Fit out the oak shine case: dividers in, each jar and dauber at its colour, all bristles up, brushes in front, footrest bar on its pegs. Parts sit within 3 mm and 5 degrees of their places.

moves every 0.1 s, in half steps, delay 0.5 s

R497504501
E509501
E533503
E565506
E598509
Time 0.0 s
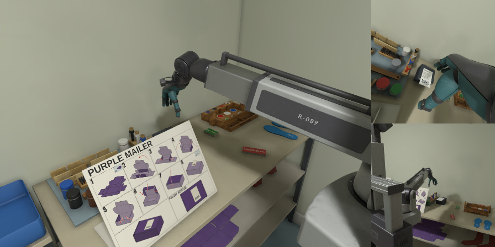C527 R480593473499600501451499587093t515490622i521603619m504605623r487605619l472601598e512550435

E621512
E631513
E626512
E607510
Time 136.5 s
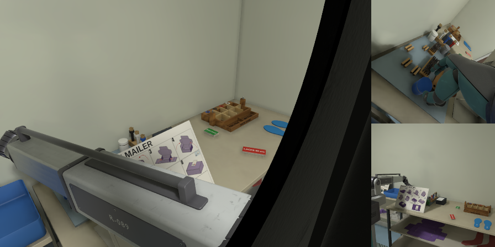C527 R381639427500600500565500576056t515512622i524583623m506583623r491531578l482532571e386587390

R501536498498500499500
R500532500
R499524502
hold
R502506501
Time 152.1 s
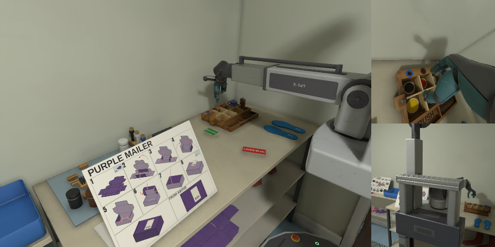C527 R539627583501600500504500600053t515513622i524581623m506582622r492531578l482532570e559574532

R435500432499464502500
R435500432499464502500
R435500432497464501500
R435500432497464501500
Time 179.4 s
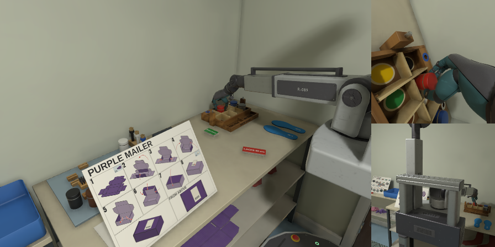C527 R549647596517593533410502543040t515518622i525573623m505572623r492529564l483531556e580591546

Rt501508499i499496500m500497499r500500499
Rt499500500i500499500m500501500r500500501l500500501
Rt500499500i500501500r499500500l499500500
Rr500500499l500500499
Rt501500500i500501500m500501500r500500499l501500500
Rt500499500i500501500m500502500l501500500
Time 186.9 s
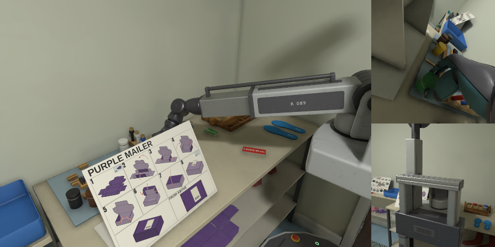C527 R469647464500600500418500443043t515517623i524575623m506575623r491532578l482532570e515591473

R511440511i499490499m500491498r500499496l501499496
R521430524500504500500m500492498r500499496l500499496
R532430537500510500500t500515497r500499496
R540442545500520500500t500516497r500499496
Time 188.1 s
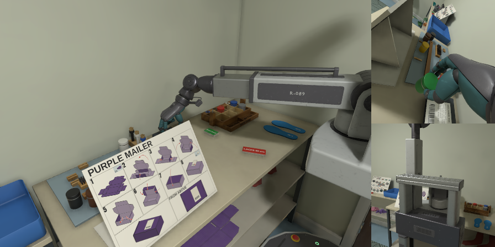C527 R480624479500600500407500463040t514517622i524572623m506572623r492529567l484531557e529571480

R563500578501538498500
R562502580501538498500
R562502580503536499500
R563502578503536499500
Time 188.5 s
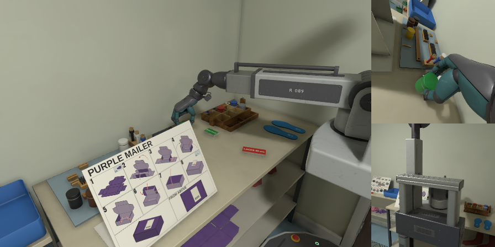C527 R495622498500600500400500495040t515518622i524573623m506572623r492529565l484531556e547570488

R563502578503538499500
R563502578501538498500
R562502580501538498500
R562502580503538499500
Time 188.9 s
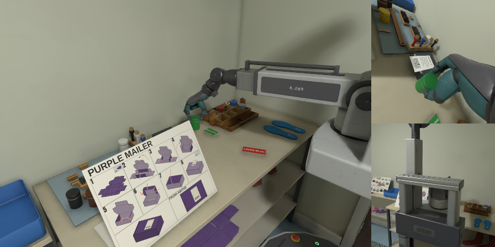C527 R508623516500600499403500524040t515518622i524573623m506572623r492529565l484531556e559570496

R563502578503536499500
R563502578501536498500
R562502580501538498500
R562502581503536499500
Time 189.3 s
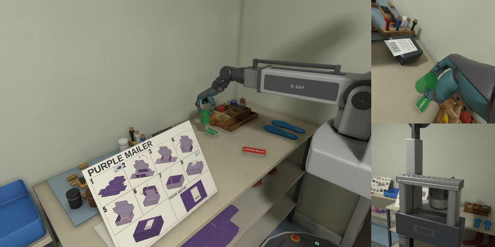C527 R522623533500600499414501550040t515518622i524573623m506572623r492529565l484531556e568570503

R564502582503534499500
R564504580501532498500
R564508580501530498500
R561512577501532498500
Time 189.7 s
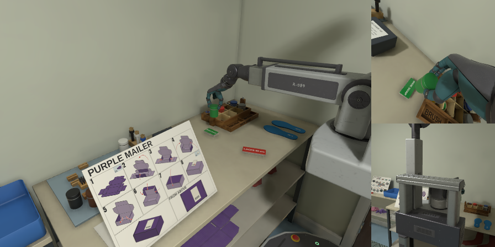C527 R534623549500600499429501570040t515518622i524573623m506572623r492529565l484531556e574570510

R554516568501534498500
R539516548503532499500
R524518531503526499500
R514520519501514498500
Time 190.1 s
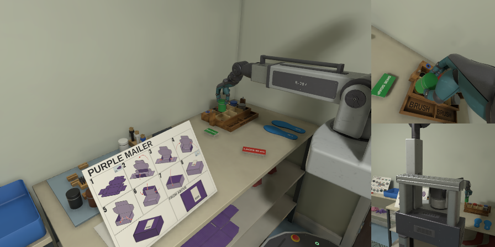C527 R548623567500600499450501586040t515518622i524573623m506572623r492529565l484531556e580571521

R509518510500506500500
R506512502
R503504499
R503500499501500498500
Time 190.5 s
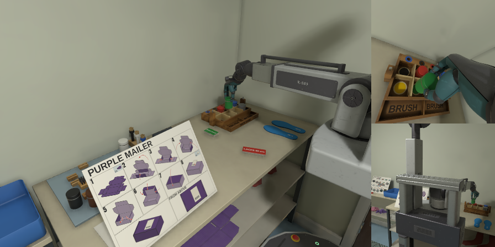C527 R559626581500600499472501596040t515518622i524573623m506572623r492529565l484531556e584573531

hold
R500500500
hold
hold
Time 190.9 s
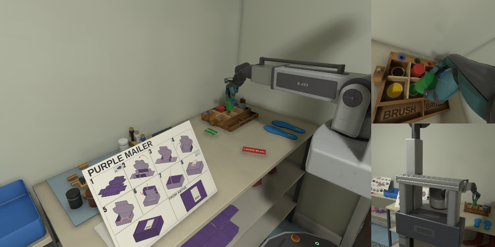C527 R561630584500600499479501598040t515518622i524573623m506572623r492529565l484531556e584576533

hold
R501500498
hold
hold
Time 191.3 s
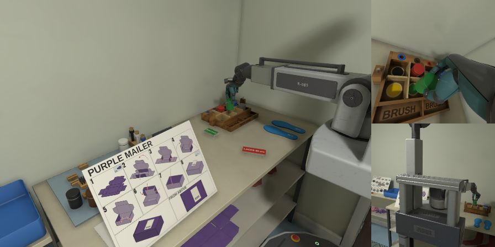C527 R561630584501600500479500598040t515518622i524573623m506572623r492529565l484531556e584576533

Rt500516497l500500501
hold
R503504499499500502500
R504510500498500506500
R504522500498500506500
R504536502498500506500
R502546501
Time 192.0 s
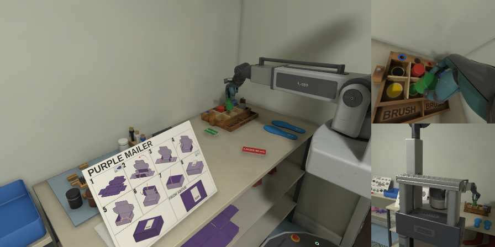C527 R561630584501600500479500598040t515518622i524573623m506572623r492529565l483531556e584576533

R503554499
R501550498
R501538498
R503528499
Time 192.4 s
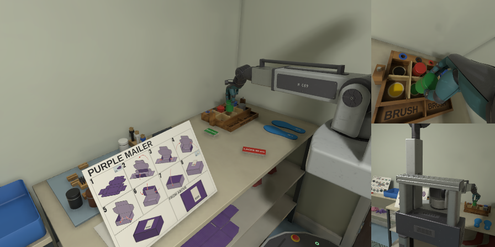C527 R561633584498600498479501598040t514518622i524573623m506572623r492529565l483531556e585578534

R503520499
R503510499
R501504498
hold
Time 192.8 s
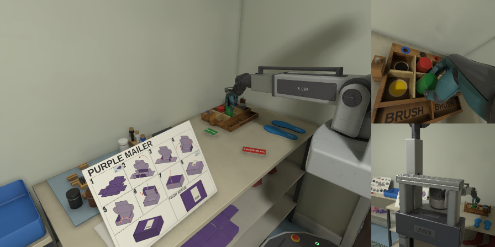C527 R561645584497600498479502598040t514518622i524573623m506572623r492529565l483531556e585589535

hold
Rt502512498i500494499m499494499
Rt501504500i500498500m500498500r500500499l500500501
Rt500499500i500501500m500501500r500500501l501500500
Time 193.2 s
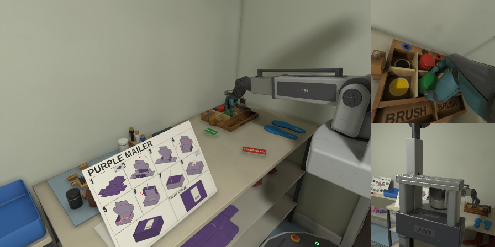C527 R561648584497600498479501598040t514517622i524573623m506572623r492529565l483531556e585591535

Rr500500499l501500500
Ri500501500m500501500r500500499l501500500
R503502499t499500500i500501500m500501500r500500499l499500500
Rt500498500i500503500m500503500l499500500
Rt500494500i499508500m500507500r500500503l500500505
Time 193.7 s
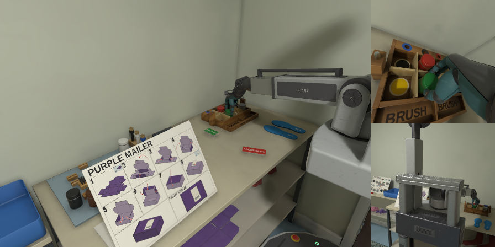C527 R561648584497600498479501598040t515517622i524573623m506572623r492529565l483531556e585591535

Ri499511499m500508500r500499505l500500505
Rt500498500i499510499r499502509l500501507
R503498499t500501500i500503500l500500507
R501488498t500503500i500498500r499503507l500501509
R499476497r500501503l500501502
R489462491500496500500r500501503l500501502
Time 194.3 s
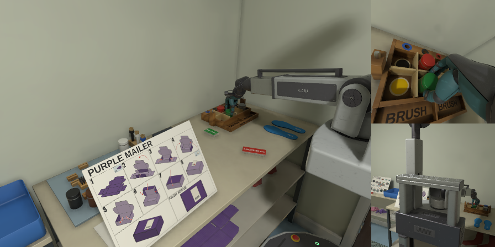C527 R561648584497600498479501598049t514513622i524577623m506577623r492528565l483531557e585591535

R473454482500492500500l500501502
R450462469500486500500l500501504
R429472456500478500500
R418482447500474500500
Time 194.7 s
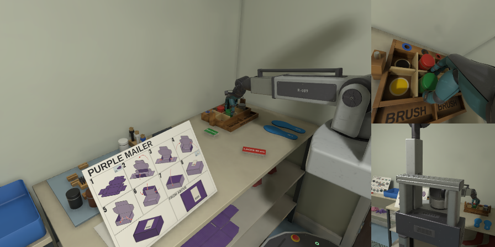C527 R561647584497600498479501598057t514512622i523584623m506582623r491530575l482531566e585590535

R415488444499472502500
R415490444499472502500
R412490445502474501500
R412490445502474501500
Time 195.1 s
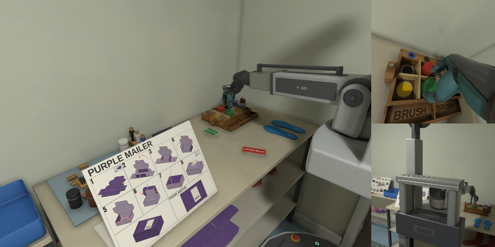C527 R554638580497600498473501596054t514513622i523583623m506582623r491531578l482532569e581583532

R415490444499474502500
R415490444499474502500
R414490445499474502500
R414490445499474502500
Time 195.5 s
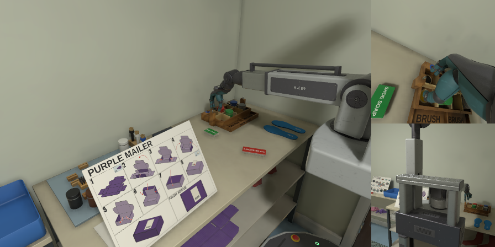C527 R535635568498600498454501589054t514513622i523583623m506582623r491532579l482532570e569580524

R414488445499472502500
R414488445500472500500
R414490445502474501500
R414490445501474503500
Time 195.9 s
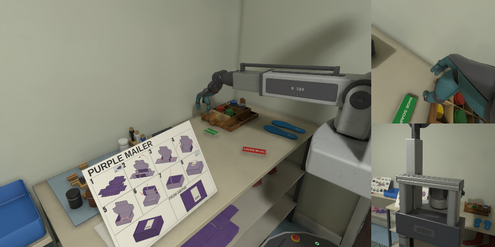C527 R516632556499600498437501578054t514513622i523583623m506582623r491532579l482532570e556578517

R414490445499474502500
R414490445499474502500
R414488445499474502500
R416488446499474502500
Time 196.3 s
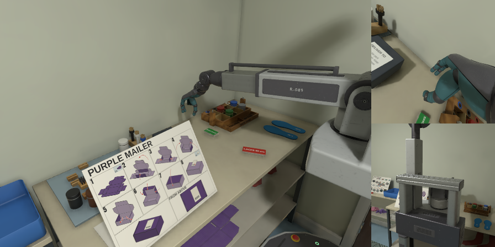C527 R494630542500600499421501561054t514513622i523583623m506582623r491532579l482532570e537576509

R416488446500474500500
R414490445500474500500
R414490445499474502500
R418490447499474502500
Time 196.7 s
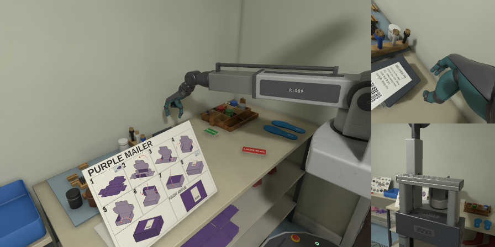C527 R476628531500600499411500546054t514513622i523583623m506582623r491532579l482532570e526574505

R423492451501476503500
R435502458501480503500
R451514467499484502500
R472522480499490502500
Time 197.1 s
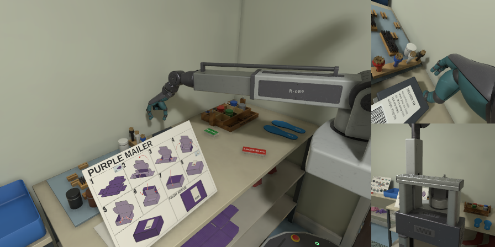C527 R457625519501600500404501527054t514513622i523583623m506582623r491532579l482532570e508572500

R490524492
R501516498
hold
hold
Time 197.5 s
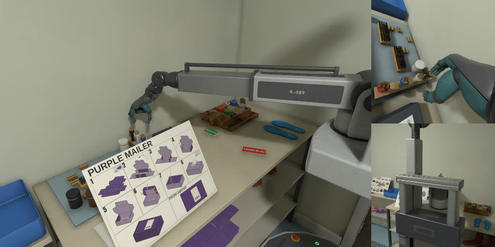C527 R439624508500600500400500510054t514513622i523583623m506582623r491532579l482532570e492571496

hold
hold
hold
R504498502
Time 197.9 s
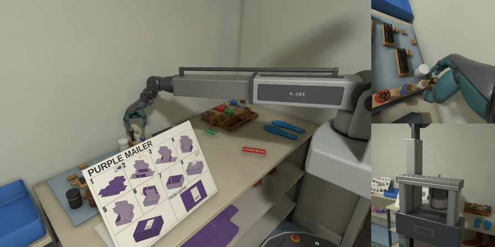C527 R435629505500600500400500505054t514513622i523583623m506582623r491532579l482532570e488575495

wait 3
R503510497t501503500i501495500m500496500
R503522497t501504500i501494500m500495500
R502534496501500498500i500494500m500494500
R501540498i500495500m500495500
